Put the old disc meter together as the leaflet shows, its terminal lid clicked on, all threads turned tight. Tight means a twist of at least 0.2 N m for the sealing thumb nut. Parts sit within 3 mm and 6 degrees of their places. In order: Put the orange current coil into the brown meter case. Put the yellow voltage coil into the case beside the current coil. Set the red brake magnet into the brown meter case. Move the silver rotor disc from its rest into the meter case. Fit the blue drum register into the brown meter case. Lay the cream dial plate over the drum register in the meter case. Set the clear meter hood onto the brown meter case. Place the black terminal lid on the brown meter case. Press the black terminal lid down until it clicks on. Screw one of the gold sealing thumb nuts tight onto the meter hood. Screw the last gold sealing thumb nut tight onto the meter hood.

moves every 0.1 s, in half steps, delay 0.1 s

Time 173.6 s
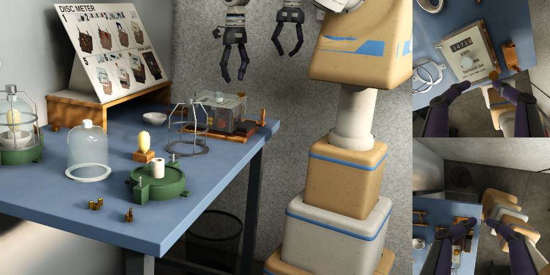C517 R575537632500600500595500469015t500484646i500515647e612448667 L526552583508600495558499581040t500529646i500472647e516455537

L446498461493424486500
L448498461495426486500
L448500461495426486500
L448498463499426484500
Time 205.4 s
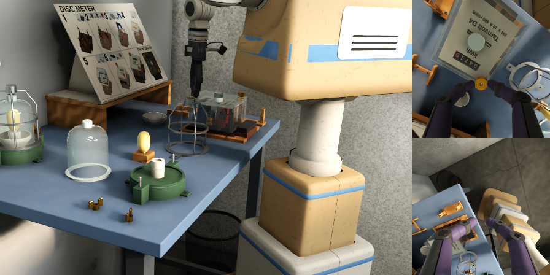C517 R581537592500600500568500426015t500484646i500515647e630448603 L500563579500600500521500402022t500520646i500481646e472472538

L500498496500534500500t500490496i500516494
L500496496500566500500e508486502
L500496496500596500500t500491497i500516494
L502496498500612500500
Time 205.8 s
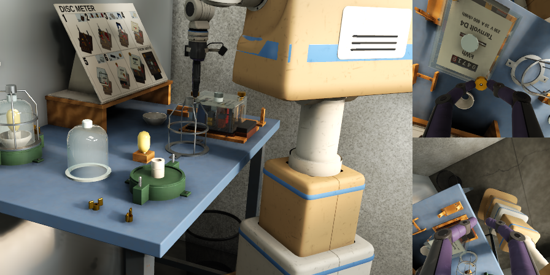C517 R581537592500600500568500426015t500484646i500515647e630448603 L500563579500600500490500400019t500518645i500482646e473470538

L502496496500620500500
L500496496500624500500
L500498496500624500500
L500496498500620500500e514478501
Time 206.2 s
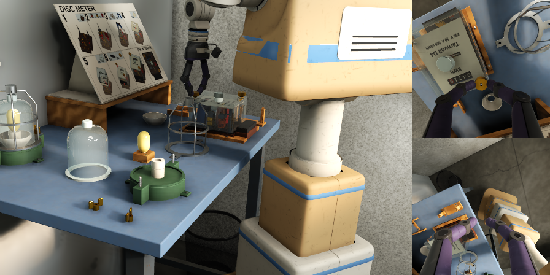C517 R581537592500600500568500426015t500484646i500515647e630448603 L500563579500600500419500441019t500518645i500483646e475466538

L500496498500620500500
L500496498500622500500
L500498496500622500500
L500498498500620500500e506496502
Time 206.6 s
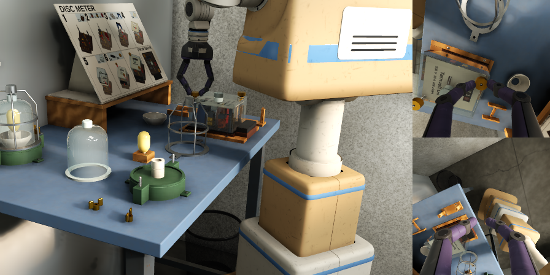C517 R581537592500600500568500426015t500484646i500515647e630448603 L500563579500600500401500512019t500518645i500483646e477463538

L500496498500622500500e498508502
L500496498500624500500
L500498498500622500500e502502502
L500496498500622500500e500504502
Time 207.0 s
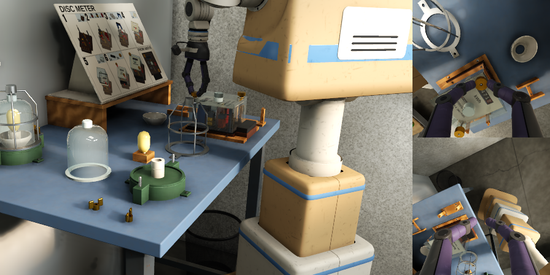C517 R581537592500600500568500426015t500484646i500515647e630448603 L500563579500600500444500583019t500518645i500483646e477462538

L500496498500622500500
L500498498500622500500e502502502
L500498498502622500500e498506500
L500496498502622500500e498504500
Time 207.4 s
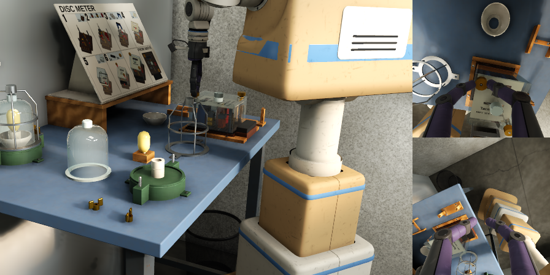C517 R581537591500600500568500426015t500484646i500515647e630448603 L500563579500600500526500597019t500518645i500483646e478462538

L500496498500624500500e502502502
L500498498500624500500
L500498498500624500500e502502502
L500496498500622500500e498508502
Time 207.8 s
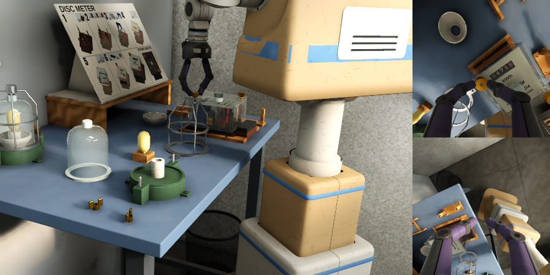C517 R581537592500600500568500426015t500484646i500515647e630448603 L500563579500600500594500534019t500518645i500483646e478462538

L500496498500624500500
L500498498500618500500
L502498498500606500500
L502496498500588500500
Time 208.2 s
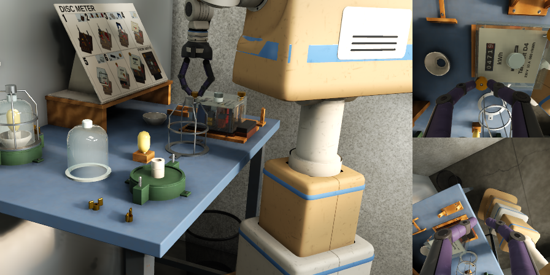C517 R581537592500600500568500426015t500484646i500515647e630448603 L500564579500600500592500460019t500518645i500483646e478461538

L502496496500556500500
hold
hold
hold
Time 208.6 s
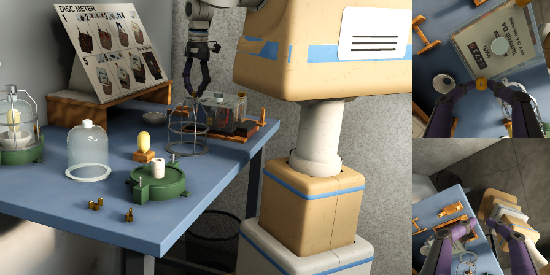C517 R581537592500600500568500426015t500484646i500515647e630448603 L500563579500600500567500426019t500518645i500483646e480459538

hold
Lt500493497i500511496
Lt500497499i500504499
Lt500501500i500499500
L500498498500494500500t500504500i500497500
L500498498500466500500t500505500i500496500
L500498498502434500500t500504500
L500498498502406500500i500497500
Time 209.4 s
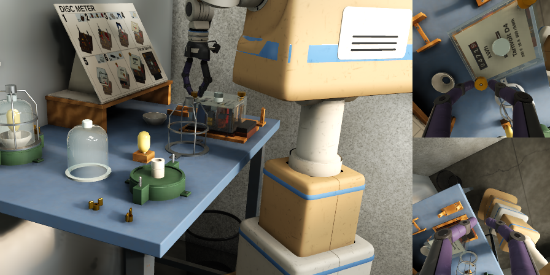C517 R581537592500600500568500426015t500484646i500515647e630448603 L500563579500600500578500437027t500523645i500479647e479460538

L500498496500388500500t500501500i500498500
L500498496500382500500t500501500i500498500
L500496498500378500500
L500496498500378500500
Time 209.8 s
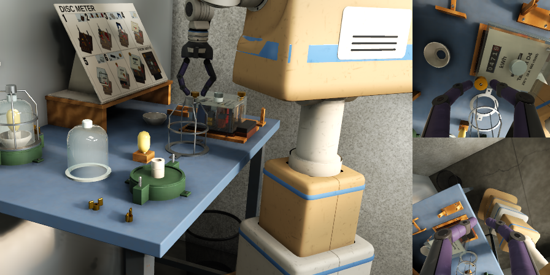C517 R581537592500600500568500426015t500484646i500515647e630448603 L500563579500600500599500511032t500524645i500476647e475465538

L500498496500380500500
L500498498500380500500
L500498498500378500500
L502498498500376500500
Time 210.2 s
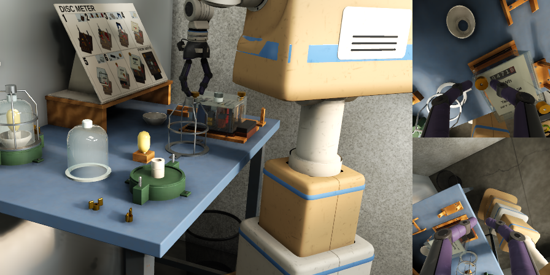C517 R581537592500600500568500426015t500484646i500515647e630448603 L500563579500600500566500575032t500524645i500476647e473469538

L502498496500376502500e498514502
L500498496500376502500e502502502
L500498498500378500500e502502502
L502498498500380500500e502502502
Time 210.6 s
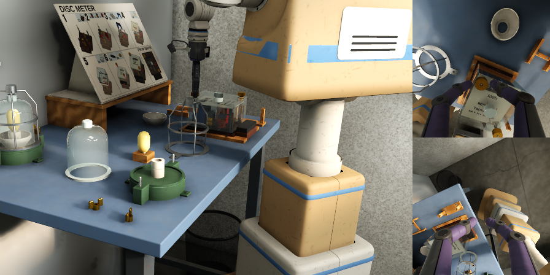C517 R581537592500600500568500426015t500484646i500515647e630448603 L500563579500600500474500597032t500524645i500476647e472472538

L502498498500380500500e502502502
L500496496500378500500e502502502
L500496498500380500500e500498500
L500498498500376500500
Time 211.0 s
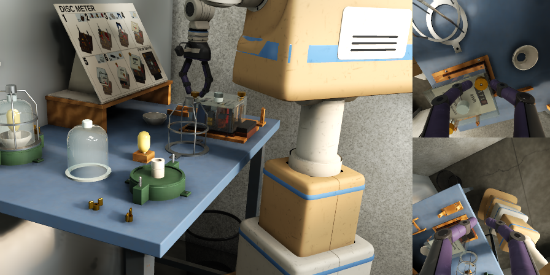C517 R581537592500600500568500426015t500484646i500515647e630448603 L500563579500600500411500545032t500524645i500476647e472472538

L502498498500376500500e506500504
L500498496500376500500
L500496498500378500500e504496502
L500498496500376500500e500500500
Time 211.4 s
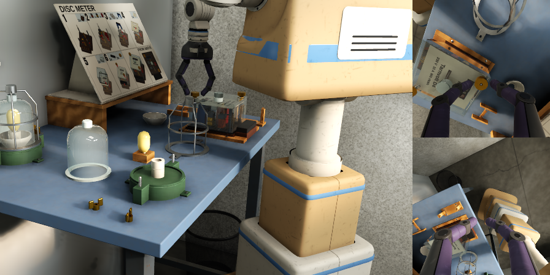C517 R581537592500600500568500426015t500484646i500515647e630448603 L500563579500600500404500471032t500525645i500476647e472472538

L500496498502376500500e504496502
L502498496500380500500
L500498498500382500500t500496501i500505500e502502502
L500498496500392500500
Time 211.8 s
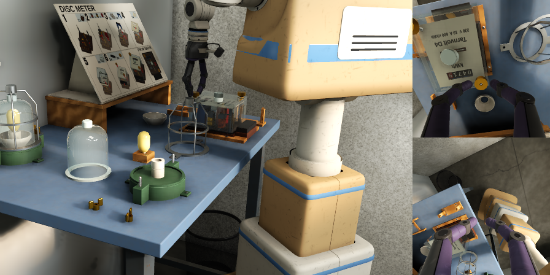C517 R581537591500600500568500426015t500484646i500515647e630448603 L500563579500600500469500405032t500524646i500476647e472473538

L500496498502412500500t500496500i500505500
L500498496500446500500t500499500i500501500
Lt500495498i500506498e502502502
L502498498500496500500t500491497i500512496
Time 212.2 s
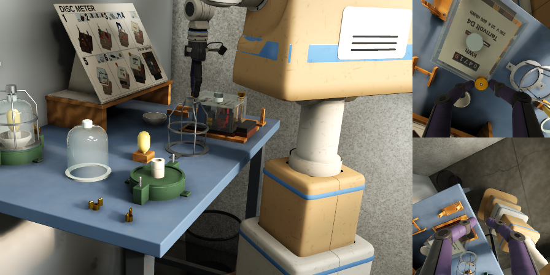C517 R581537591500600500568500426015t500484646i500515647e630448603 L500563579500600500520500402024t500520646i500480647e471474538

L502498498500506500500t500488496i500517494
L502496496500534500500
L502496496500566500500
L502496498500596500500e510478501
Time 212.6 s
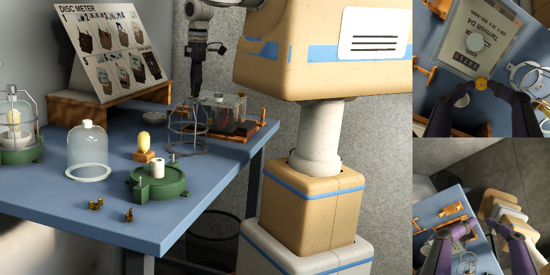C517 R581537592500600500568500426015t500484646i500515647e630448603 L500563579500600500507500400019t500518645i500482646e472473538

L502496498500614500500t500494498i500511496
L502496498500622500500t500495498i500509497
L502498496500622500500t500493498i500510497
L500498496500622500500t500492497i500512496e514476501
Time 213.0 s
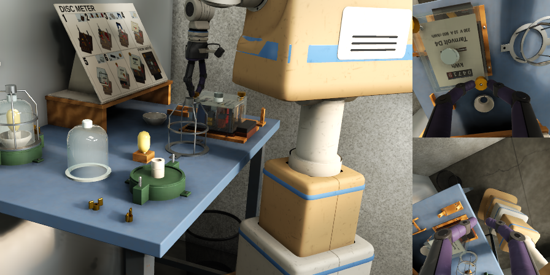C517 R581537591500600500568500426015t500484646i500515647e630448603 L500563579500600500443500418020t500518646i500482646e474469538

L500498498500620500500t500491497i500514495
L500496498500622500500t500490496i500515494
L500496498500624500500
L500498498500622500500
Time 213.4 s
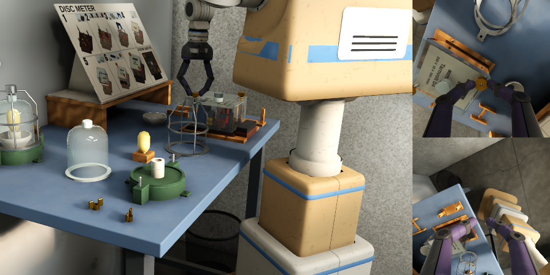C517 R581537591500600500568500426015t500484646i500515647e630448603 L500563579500600500400500490019t500518646i500483646e476464538

L500496498500622500500e504498502
L500496498500620500500
L500498498500622500500e500506502
L502496498500622500500
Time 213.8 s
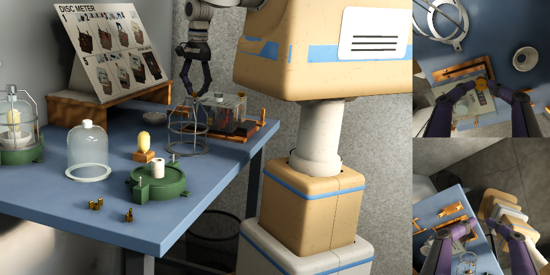C517 R581537592500600500568500426015t500484646i500515647e630448603 L500564579500600500435500576019t500518645i500482646e478462538

L502496496500622500500e500504502
L502496496500624500500e498506502
L500498498500620500500
L500498498500622500500e502502502
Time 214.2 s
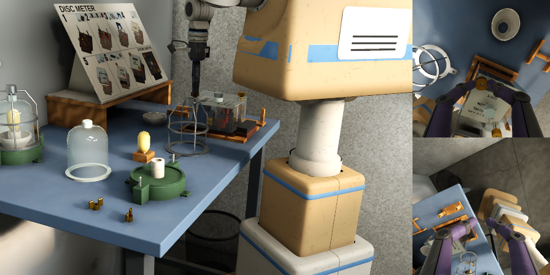C517 R581537592500600500568500426015t500484646i500515647e630448603 L500564579500600500516500599019t500518645i500483646e478462538

L502496496500622500500
L500496496500622500500e498504500
L500496496500624500500e496508500
L500498496500622500500
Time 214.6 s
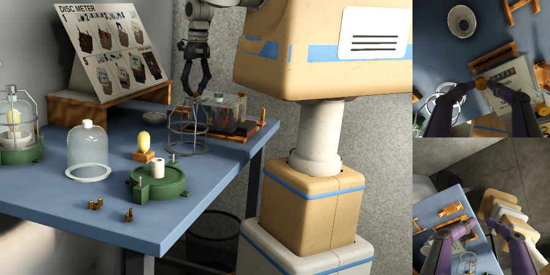C517 R581537592500600500568500426015t500484646i500515647e630448603 L500564579500600500579500561019t500518645i500483646e478462538

L500496496500622500500e502502502
L500496496500622500500
L500498498500620498500
L500496498500606500500
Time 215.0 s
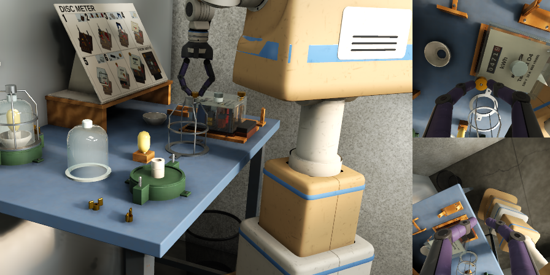C517 R581537592500600500568500426015t500484646i500515647e630448603 L500564579500600500598500480019t500518645i500483646e478462538

L500496498500588500500
L500496496500554500500
Lt500493498i500509497
Lt500496499i500505499
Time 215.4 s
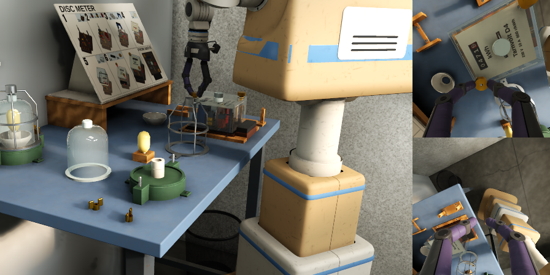C517 R581537592500600500568500426015t500484646i500515647e630448603 L500564579500600500568500426019t500518645i500483646e480459538

hold
Lt500497499i500504499
L500498498t500499499i500502499
Lt500501500i500500499
Lt500503500i500497500
L500498496500494500500t500504500i500495500
L500498496500466500500i500496500
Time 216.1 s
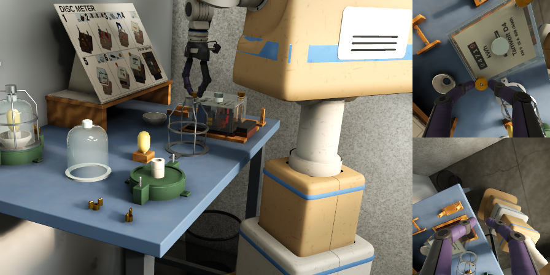C517 R581537592500600500568500426015t500484646i500515647e630448603 L500564579500600500568500427025t500521646i500480646e480459538

L500498496500434500500t500503500i500497500
L500496498502406500500
L500496498502390500500i500499500
L500498496500382500500
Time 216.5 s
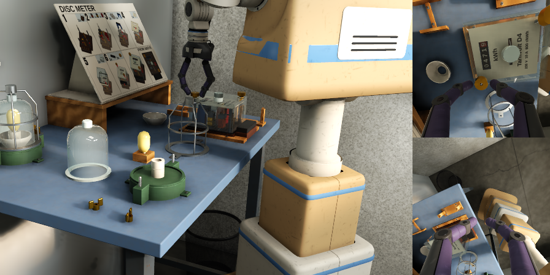C517 R581537592500600500568500426015t500484646i500515647e630448603 L500564579500600500592500460031t500524646i500477646e478461538

L500498496500378500500
L502498498500378500500
L502498498500380500500
L500498498500378500500
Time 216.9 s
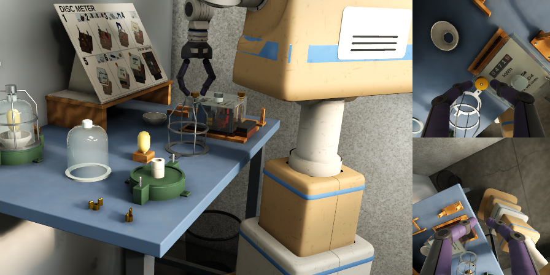C517 R581537592500600500568500426015t500484646i500515647e630448603 L500563579500600500591500542032t500525646i500476646e475466538

L500498498500380500500
L502498496500378500500e496520502
L502498496500380500500
L500496498500378500500e500508502
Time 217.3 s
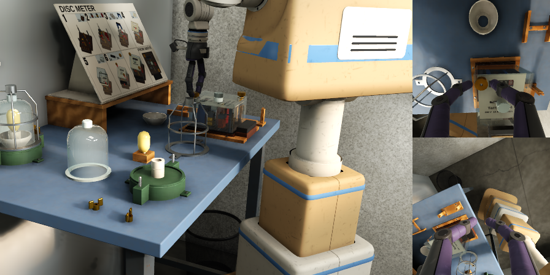C517 R581537592500600500568500426015t500484646i500515647e630448603 L500564579500600500517500599032t500525646i500476646e472472537

L500498498500378500500
L500498498500378500500e506498504
L502498496500380500500
L502496498500380500500e504496502
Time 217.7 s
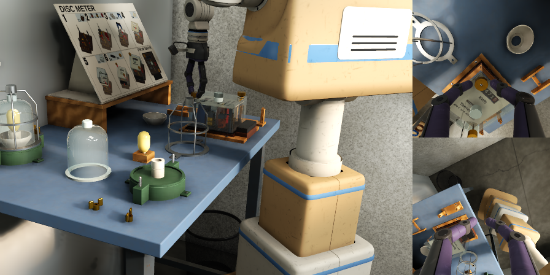C517 R581537592500600500568500426015t500484646i500515647e630448603 L500564579500600500445500583032t500525646i500476646e472473538

L500498496500376500500
L500496498500376500500e504496502
L500498496500380500500e504496502
L502498498500380500500e506498504
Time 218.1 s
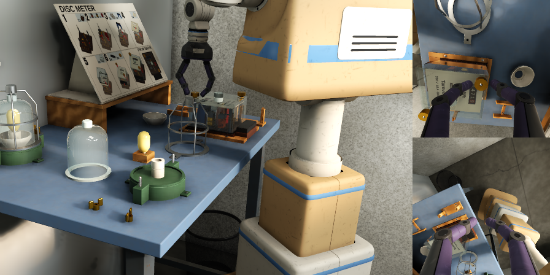C517 R581537592500600500568500426015t500484646i500515647e630448603 L500564579500600500401500513032t500525646i500476646e472473538

L502498496500376500500e502502502
L500498498500378500500e502502502
L500498498500376500500e498504500
L500498498500380500500e502502502
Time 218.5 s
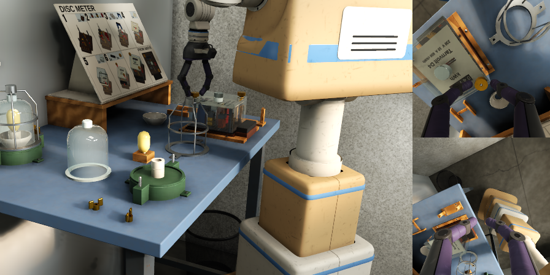C517 R581537592500600500568500426015t500484646i500515647e630448603 L500564579500600500426500433032t500525646i500476646e472472538

L500496496500382500500t500494500i500505500
L500496496502392500500t500498500i500502500e500500500
L500498496502410500500t500494498i500510497
L500496498500448500500t500495500i500504500
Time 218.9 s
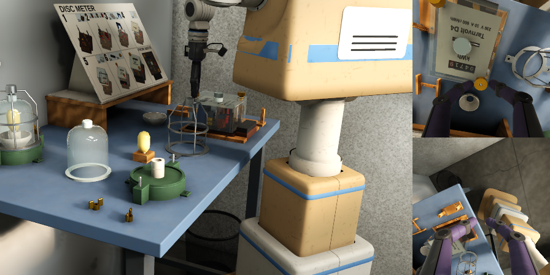C517 R581537592500600500568500426015t500484646i500515647e630448603 L500564579500600500505500400026t500521646i500479646e472472538

L500498498500478500500t500497501i500500501
L502498498500496500500t500498500i500505499
L502498498500504500500t500492496i500515494
L502498498500530500500t500488495i500520492
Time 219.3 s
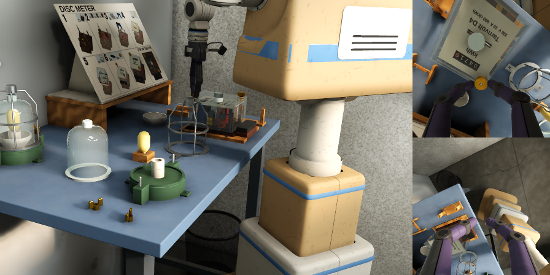C517 R581537591500600500568500426015t500484646i500515647e630448603 L500563579500600500521500402022t500519646i500481646e472473538

L500498498500562500500t500489495e506482500
L502496496500590500500t500487495i500521492
L502496496500606500500t500486495
L500498496500610500500t500485494i500522491
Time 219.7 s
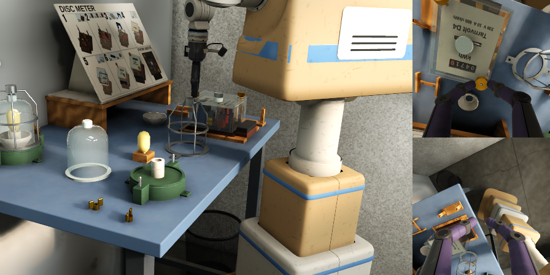C517 R581537592500600500568500426015t500484646i500515647e630448603 L500564579500600500484500401019t500518645i500482646e473470538

L500496496500614500500
L500496496500616500500
L500498496500616500500
L500496498500616500500
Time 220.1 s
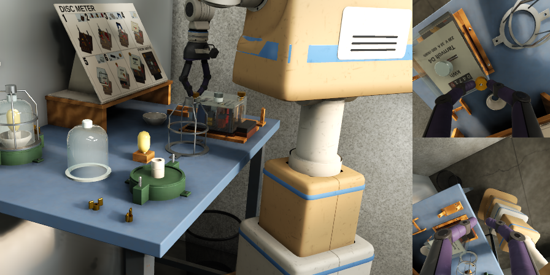C517 R581537592500600500568500426015t500484646i500515647e630448603 L500564579500600500419500442019t500518645i500482646e474467538

L500496496500612500500
L500498496500612500500
L500498496500612500500
L500496498500616500500e510494503
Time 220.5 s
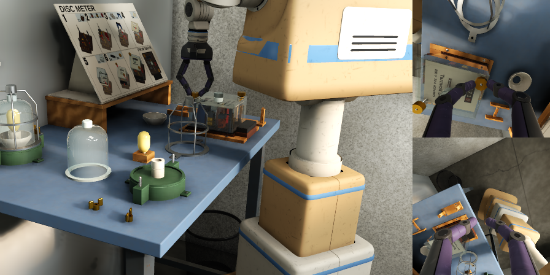C517 R581537592500600500568500426015t500484646i500515647e630448603 L500564579500600500402500518019t500518645i500483646e476464538

L500496496500616500500e502502502
L500498496500612500500
L500498496500612500500e500506502
L500496496500612500500
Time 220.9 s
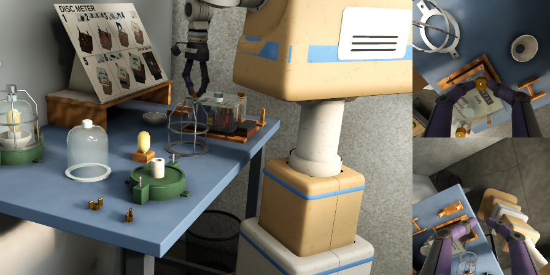C517 R581537592500600500568500426015t500484646i500515647e630448603 L500564579500600500445500583019t500518645i500483646e477462538

L500496496502614500500e500504502
L500496498502608500500
L500498498500600500500e500506502
L500496496500594500500
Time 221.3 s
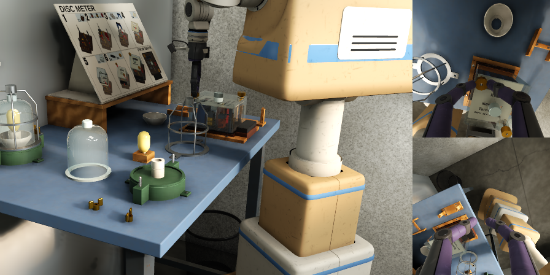C517 R581537592500600500568500426015t500484646i500515647e630448603 L500564579500600500519500598018t500518645i500483646e477462538

L502496496500586500500e498508502
L502496498500580500500
L500498498500566500500
L500496498502540500500
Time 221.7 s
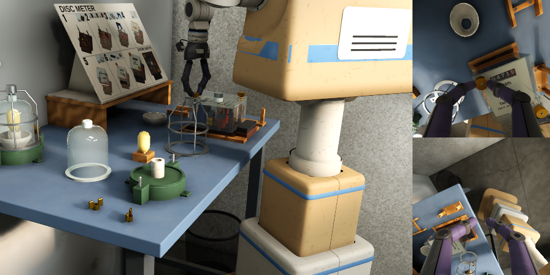C517 R581537592500600500568500426015t500484646i500515647e630448603 L500564579500600499577500564018t500518645i500483646e478462538

hold
hold
hold
L500498498500530500500t500479490i500531484e496512502
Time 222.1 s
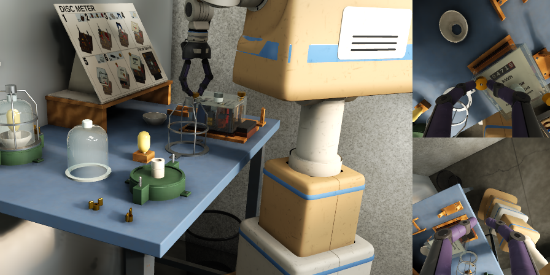C517 R581537592500600500568500426015t500484646i500515647e630448603 L500564579500600500583500555018t500518645i500483646e478462538

L500498498500556500500t500476488i500534481
L500498498500546500500t500475488i500535480
hold
hold
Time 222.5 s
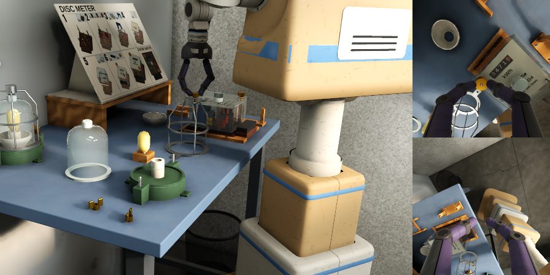C517 R581537592500600500568500426015t500484646i500515647e630448603 L500564579500600500594500533017t500517645i500484645e477462538

L500496496
hold
L500496496500506500500
L500496496500532500500
L500496496500554500500e498508502
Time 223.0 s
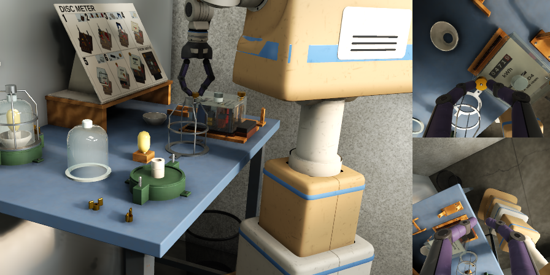C517 R581537592500600500568500426015t500484646i500515647e630448603 L500564579500600500597500525017t500517645i500484645e478462538

L500496496500544500500
hold
hold
hold
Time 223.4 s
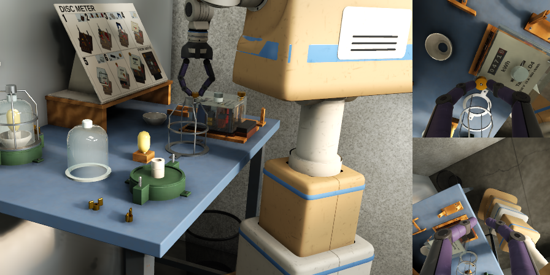C517 R581537592500600500568500426015t500484646i500515647e630448603 L500564579500600500600500507018t500518645i500483645e477463538

L500498498500532500500
L500498498500556500500
L500496498502548500500
hold
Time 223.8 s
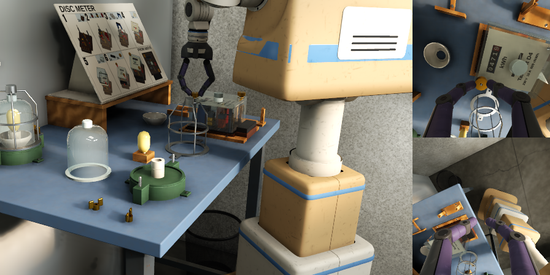C517 R581537592500600500568500426015t500484646i500515647e630448603 L500564579500600500598500482018t500518645i500483646e478462538

L500498496500506500500
hold
hold
L500496496500532500500
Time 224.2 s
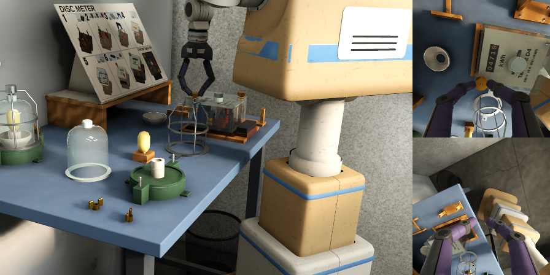C517 R581537592500600500568500426015t500484646i500515647e630448603 L500564579500600500598500481018t500518645i500483646e478462538

L500496496500556500500
L500498496500548500500
hold
L504496502
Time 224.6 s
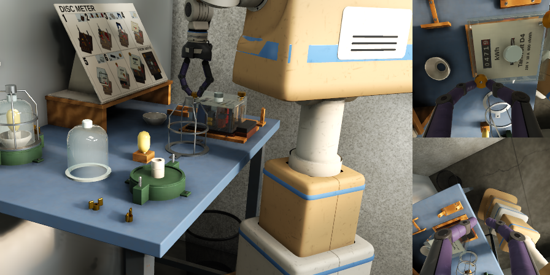C517 R581537591500600500568500426015t500484646i500515647e630448603 L499564578500600499589500455016t500516645i500484645e479460538

hold
Lt500482492i500527487
L504496502502500500500t500494498i500510497
Lt500501500i500499500
Lt500503500i500497500
Lt500504500i500496500
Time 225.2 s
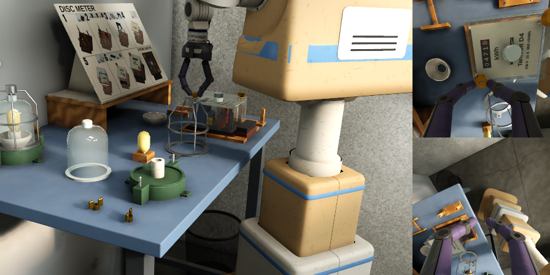C517 R581537591500600500568500426015t500484646i500515647e630448603 L499564578500600500589500455019t500518645i500482646e479460538

Lt500506500i500495500
Lt500506500i500494500
Lt500503500i500496500
Li500499500
